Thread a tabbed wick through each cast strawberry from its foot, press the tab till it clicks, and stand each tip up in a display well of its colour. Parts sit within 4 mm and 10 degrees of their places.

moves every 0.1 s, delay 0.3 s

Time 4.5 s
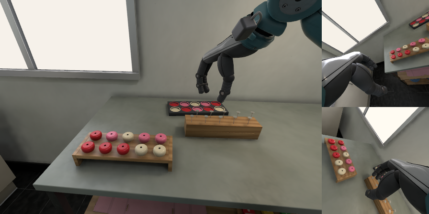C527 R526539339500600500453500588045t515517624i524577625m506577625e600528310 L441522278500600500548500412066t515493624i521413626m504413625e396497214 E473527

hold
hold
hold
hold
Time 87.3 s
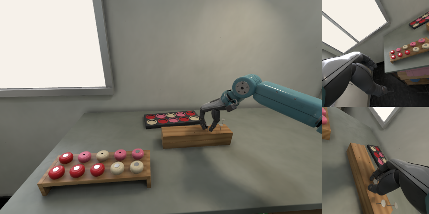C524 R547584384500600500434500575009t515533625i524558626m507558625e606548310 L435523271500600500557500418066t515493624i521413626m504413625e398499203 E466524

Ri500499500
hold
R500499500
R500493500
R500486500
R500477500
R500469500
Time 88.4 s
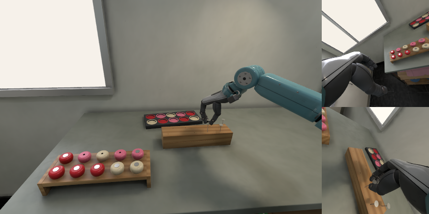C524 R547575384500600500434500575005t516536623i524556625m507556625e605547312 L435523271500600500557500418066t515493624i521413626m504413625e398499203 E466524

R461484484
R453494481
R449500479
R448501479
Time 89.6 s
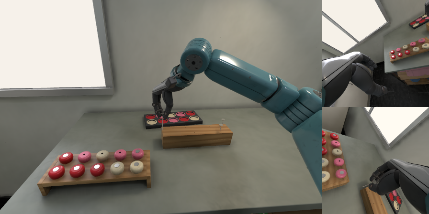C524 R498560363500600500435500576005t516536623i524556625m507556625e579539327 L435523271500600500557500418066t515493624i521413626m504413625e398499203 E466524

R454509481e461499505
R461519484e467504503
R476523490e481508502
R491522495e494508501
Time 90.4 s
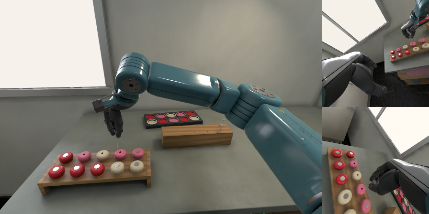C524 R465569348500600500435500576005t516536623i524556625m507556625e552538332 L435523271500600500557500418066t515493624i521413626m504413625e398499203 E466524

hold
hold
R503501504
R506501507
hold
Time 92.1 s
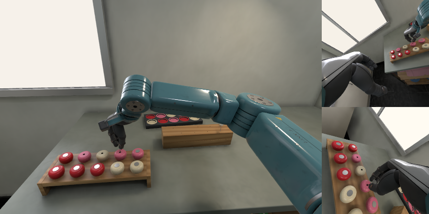C524 R465580349500600500435500576005t516536623i524556625m507556625e554545333 L435523271500600500557500418066t515493624i521413626m504413625e398499203 E466524

hold
hold
Rt500498500i500502500m500502500
R499499501t500491501i501510501m500509501
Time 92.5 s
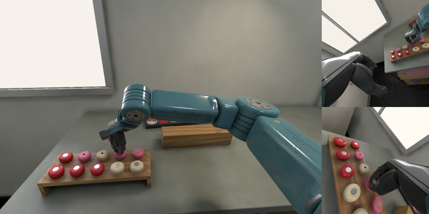C524 R465584348500600500435500576005t516536623i524556625m507556625e554547333 L435523271500600500557500418066t515493624i521413626m504413625e398499203 E466524

R498497503t500484501i500518501m500517501
R496497505t500483501i500518500m500518500
R492498509
R489499512e489496500
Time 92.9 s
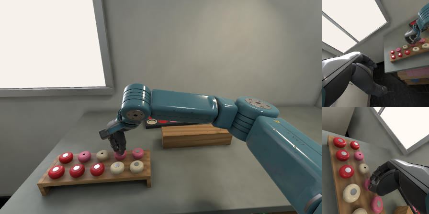C524 R465584348500600500435500576015t516531624i524561625m507562625e554546333 L435523271500600500557500418066t515493624i521413626m504413625e398499203 E466524

R490500512i500502500
R493502510
R496505505
R498509502
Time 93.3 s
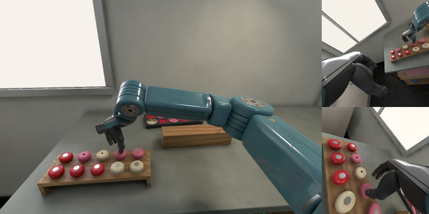C524 R462583352500600500435500576044t515517625i524576625m507577625e551545333 L435523271500600500557500418066t515493624i521413626m504413625e398499203 E466524

R500516500
R500523500500500499500
R501524501t501502500
hold
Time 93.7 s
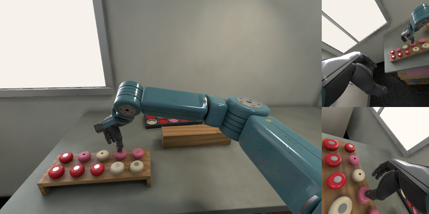C524 R460584355499600500435499576046t515515624i524577625m507577625e549546333 L435523271500600500557500418066t515493624i521413626m504413625e398499203 E466524

hold
R502523501t502503501
R502521501t503503501
R502510501
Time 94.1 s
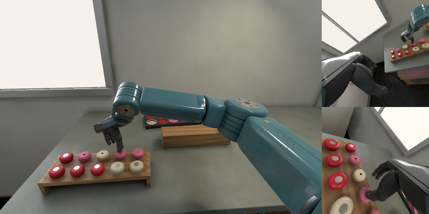C524 R459585355500600499435501576047t514515623i524577625m507577625e548547333 L435523271500600500557500418066t515493624i521413626m504413625e398499204 E466524

R502496501t503503501
R502479502t503502501
R506462502t501501501e505482499
R518458504t499499500e515479498
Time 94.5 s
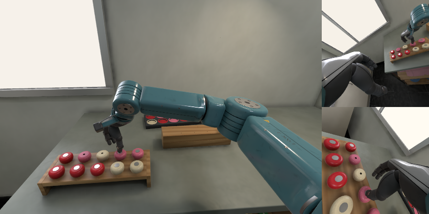C524 R460584354502600498435503576045t515517624i524577625m507577625e548546333 L435523271500600500557500418066t515493624i521413626m504413625e398499203 E466524

R531465509
R542478512
R549491513
R551497514
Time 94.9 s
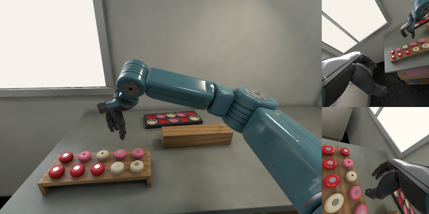C524 R465570356500600500435500576044t516518625i524577625m507577625e551540332 L435523271500600500557500418066t515493624i521413626m504413625e398499203 E466524

R551499515
R552500515e542503488
R552500515e542503485
R551499514e537503484
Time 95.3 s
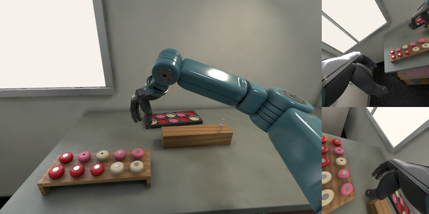C524 R486566362500600500435500576045t516517625i524577625m507577625e568540331 L435523271500600500557500418066t515493624i521413626m504413625e398499203 E466524

R551499514
R552500514
R552500515
R551499515500499500500
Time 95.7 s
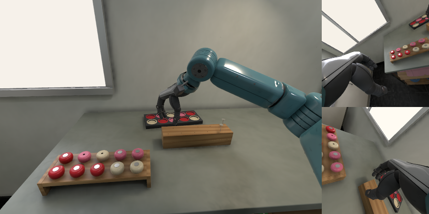C524 R508565369500600500435500576045t516517625i524577625m507577625e586542325 L435523271500600500557500418066t515493624i521413626m504413625e398499203 E466524

R551500514
R551500514
R551500515
R550502514
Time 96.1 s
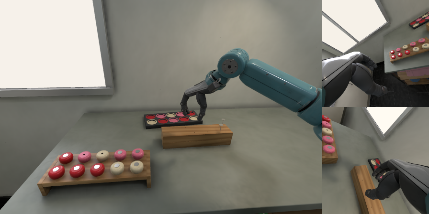C524 R531565375500600500434500575045t516517625i524577625m507577625e598544317 L435523271500600500557500418066t515493624i521413626m504413625e398499203 E466524

R546506513
R534510509
R520513506
R508509503
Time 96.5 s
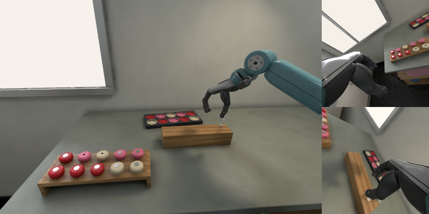C524 R553566382500600500434500575045t516517625i524577625m507577625e606545311 L435523271500600500557500418066t515493624i521413626m504413625e398499203 E466524

R502503501
hold
hold
R500509500t500506500i500495500m500495500
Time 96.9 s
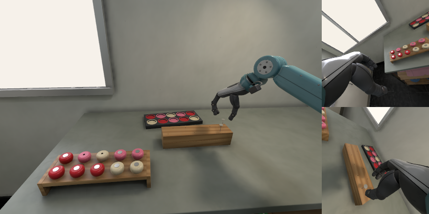C524 R560570384500600500434500575045t516517625i524577625m507577625e609546308 L435523271500600500557500418066t515493624i521413626m504413625e398499203 E466524

R500518500t500511500i500489500m500489500
R500524500t500512500i500488500m500488500
R500525500t500511500i500488500m500488500
R500523500t500506500i500494500m500495500
R500517500t500502499i500499499m500499499
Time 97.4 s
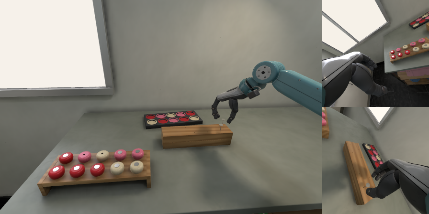C524 R560575384500600500434500575031t516524625i524570625m507570625e609546307 L435523271500600500557500418066t515493624i521413626m504413625e398499203 E466524

R500511500t499501500i500498500m500498500
R500506500t499504500i500496500m500495500
Rt499503500i500496500m500496500
Rt500502500i500499500m500499500
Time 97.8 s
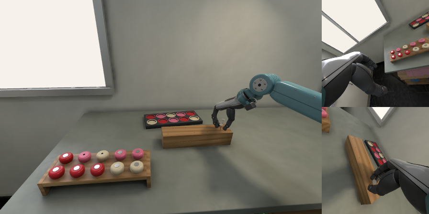C524 R560583384500600500434500575016t516532624i524562625m507563625e611547305 L435523271500600500557500418066t515493624i521413626m504413625e398499203 E466524

Rt500503500i500499500m500499500
Rt500501500
Rt500502500
Ri500499500
R500499500
R500493500
R499486500
R499477500t500499500
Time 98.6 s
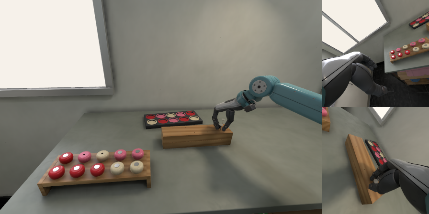C524 R560584384500600500434500575007t515536624i524558625m507558625e611547305 L435523271500600500557500418066t515493624i521413626m504413625e398499203 E466524

R500470500
R501466500
R498465499
R486467496
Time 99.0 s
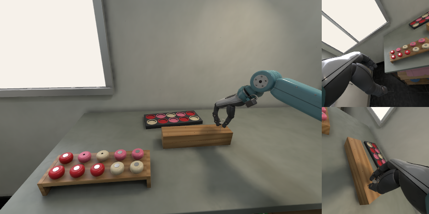C524 R560578384500600500434500575006t515537624i524558625m507558625e610547306 L435523271500600500557500418066t515493624i521413626m504413625e398499203 E466524

R472472492
R459484488e489494512
R451495485e488495512
R447499483e486496513
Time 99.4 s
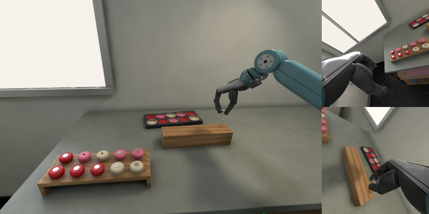C524 R558564384500600500434500575007t515536624i524557625m507558625e607545310 L435523271500600500557500418066t515493624i521413626m504413625e398499203 E466524

R446501483e482496515
R446500483
R447500482
R447500483
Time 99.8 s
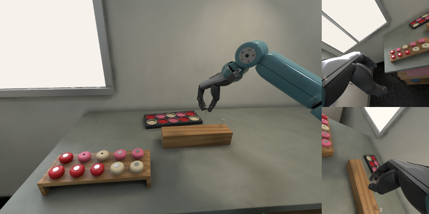C524 R538559377500600500434500575007t515536624i524557625m507558625e601543315 L435523271500600500557500418066t515493624i521413626m504413625e398499203 E466524

R446501483
R446501483
R447500483e463490515
R447499483500501500500
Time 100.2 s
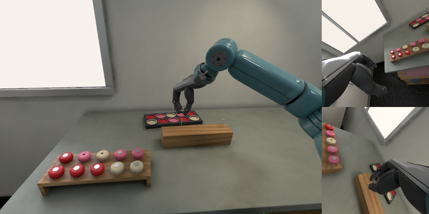C524 R515559369500600500434500575007t515536624i524557625m507558625e590541322 L435523271500600500557500418066t515493624i521413626m504413625e398499203 E466524

R447499483
R446501483
R447501484
R447500483
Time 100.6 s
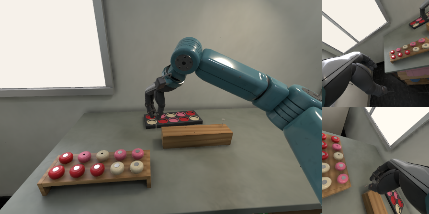C524 R492559361501600500435500576007t515536624i524557625m507558625e574538329 L435523271500600500557500418066t515493624i521413626m504413625e398499203 E466524

R448501483e455491499
R451509484
R459518487
R474524492
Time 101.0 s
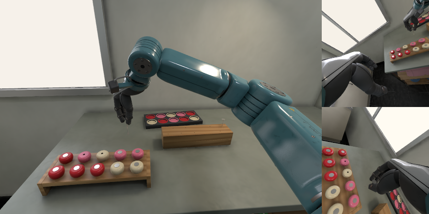C524 R469560354501600500435501576007t515536624i524557625m507558625e553536332 L435523271500600500557500418066t515493624i521413626m504413625e398499203 E466524

R489523497500500501500
R498514499
hold
hold
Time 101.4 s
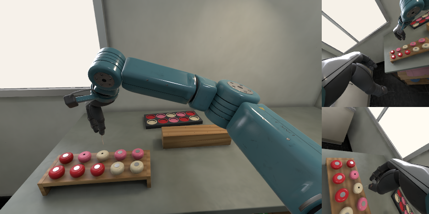C524 R452566348501600500435501576007t515536624i524557625m507558625e538536330 L435523271500600500557500418066t515493624i521413626m504413625e398499203 E466524

hold
R500501497
R501501494
R501501496
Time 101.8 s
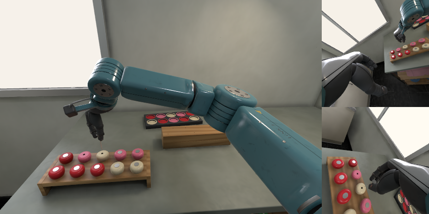C524 R451570348500600500435500576007t515536624i524557625m507558625e538538331 L435523271500600500557500418066t515493624i521413626m504413625e398499203 E466524

R500502499
R500506500
R500510500
R500513501
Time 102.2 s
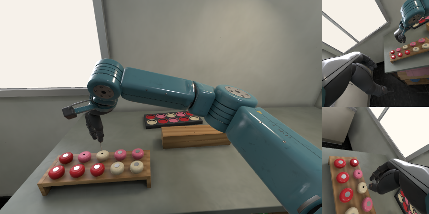C524 R451570346500600500435500576007t515536624i524557625m507558625e539538331 L435523271500600500557500418066t515493624i521413626m504413625e398499203 E466524

R499516501
R499519501
R500520501
R500518501
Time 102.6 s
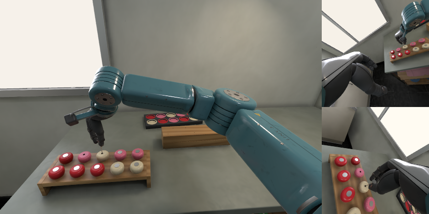C524 R451575346500600500435500576007t515536624i524557625m507558625e539541331 L435523271500600500557500418066t515493624i521413626m504413625e398499203 E466524

R500515501e502504501
R500508501
hold
R500500500
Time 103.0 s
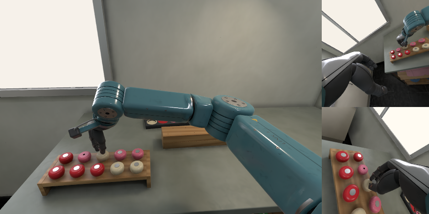C524 R451583347500600500435500576007t515536624i524557625m507558625e539545331 L435523271500600500557500418066t515493624i521413626m504413625e398499203 E466524

hold
R500500500t500497500i500503500m500503500
R500499500t500492500i500509500m500508500
R499498500t500486500i500514500m500513500
R498498502t500484500i500516500m500516500
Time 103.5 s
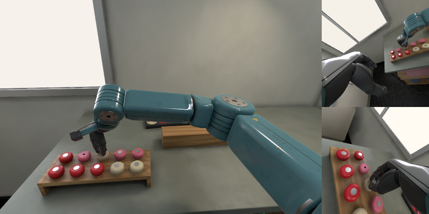C524 R451584347500600500435500576007t515536624i524557625m507558625e540545332 L435523271500600500557500418066t515493624i521413626m504413625e398499203 E466524

R496498505
R492498510
R490499513
R490500511i500501500
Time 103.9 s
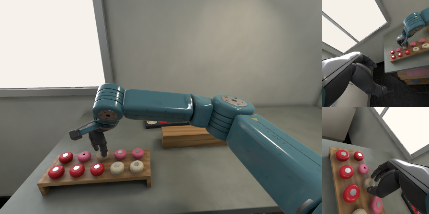C524 R451584347500600500435500576032t515523625i524571625m507570625e539544331 L435523271500600500557500418066t515493624i521413626m504413625e398499203 E466524

R492502509
R495505505
R499509502
R500516501
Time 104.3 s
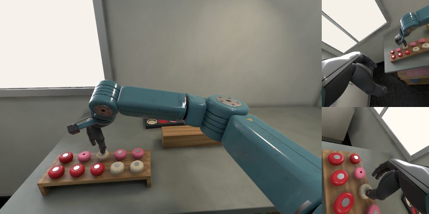C524 R447583352500600500435500576044t515517624i524576625m507577625e536544331 L435523271500600500557500418066t515493624i521413626m504413625e398499203 E466524

R501523501
R501524500
hold
Rt502500501
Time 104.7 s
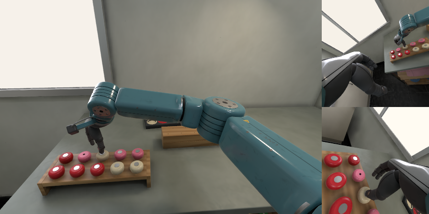C524 R445584353499600500435499576046t514516624i524577625m507577625e534546331 L435523271500600500557500418066t515493624i521413626m504413625e398499203 E466524

hold
R501521501t503501501
R501510501
R502496502t504500502
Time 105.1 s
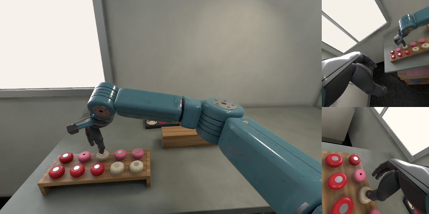C524 R445585353500600498435501576045t513517623i524577625m507577625e533546331 L435523271500600500557500418066t515493624i521413626m504413625e398499204 E466524

R503479502e504487500
R506462501t501500501e506479499
R518458504t499500499e514480501
R530465510t498500499e525485503
